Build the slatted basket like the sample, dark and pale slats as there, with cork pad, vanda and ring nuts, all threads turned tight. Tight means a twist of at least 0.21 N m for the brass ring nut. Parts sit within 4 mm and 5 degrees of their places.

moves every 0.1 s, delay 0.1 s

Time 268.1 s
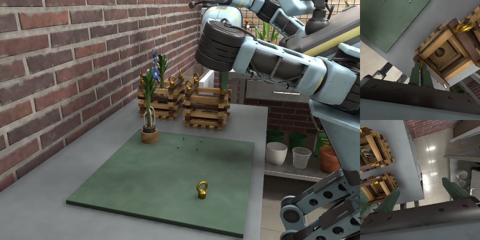C521 R531537594500600500529500596110e602506615 L537568504500600500482500598005e523521429

L500501500500560500500
L500501501500556500534
L500501501500535500500
L500501500500512500500
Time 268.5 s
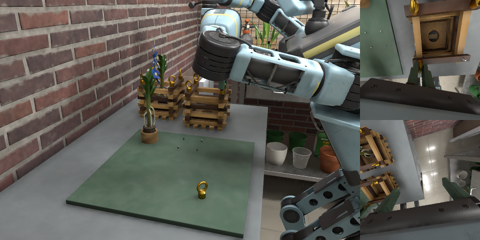C521 R531537594500600500529500596110e602506616 L537568505500600500561500579018e521527430

L500500500500502500500
hold
hold
L500500500500496500500
L500500500500475500500e502492499
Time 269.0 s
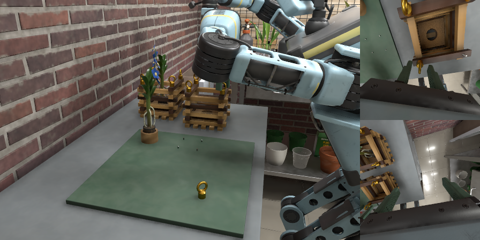C521 R531537594500600500529500596110e602506615 L537568505500600500564500577039e521528431

L500499500500453500500
L500499500500443500500
L500500500500441500500e504486497
L500500500500440500500
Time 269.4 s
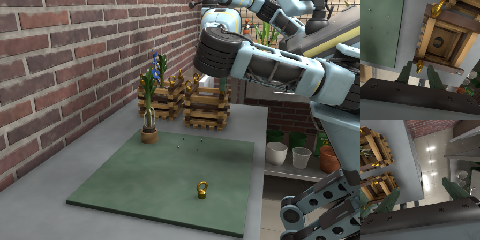C521 R531537594500600500529500596110e602506615 L537568505500600500512500599039e522524430

L500500500500440500500
L500500500500440500500e505485496
L500500500500441500500
L500499500500441501500
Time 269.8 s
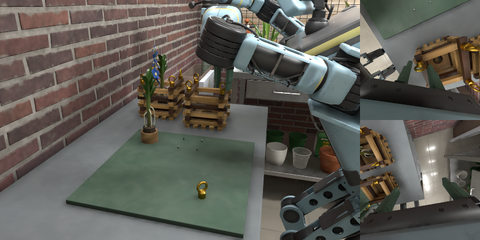C521 R531537594500600500529500596110e602506615 L537568505500600500429501570039e524518429

L500500500500441501500
L500500500501441500500e506486497
L500500500501441500487
L500500500500441500500
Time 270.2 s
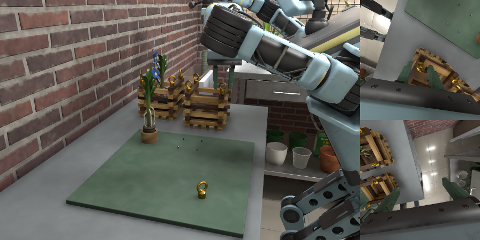C521 R531537594500600500529500596110e602506615 L537568505500600500400500500039e526512428

L500500500500445500460e508484501
L500500500500465500500
hold
hold
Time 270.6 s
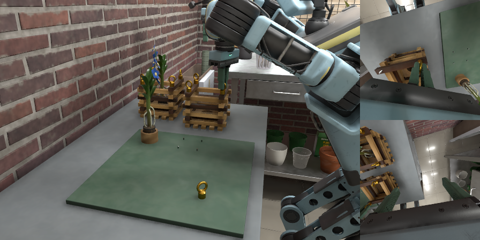C521 R531537594500600500529500596110e602506616 L537568505500600500435500424006e529506428

L501500500500504500500
L501501500500525500500
L500501500500547500500
L500501500500558500500e493515501
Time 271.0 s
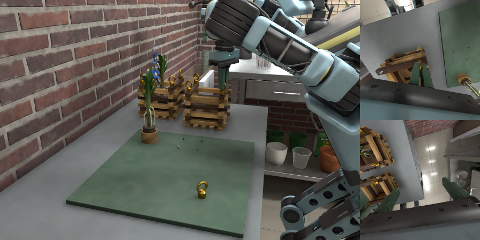C521 R531537594500600500529500596110e602506616 L537568505500600500425500434005e528508428

L500501500500560500500
L500501500500560500500
L500501500499560500500e494514502
L499501500499559500500
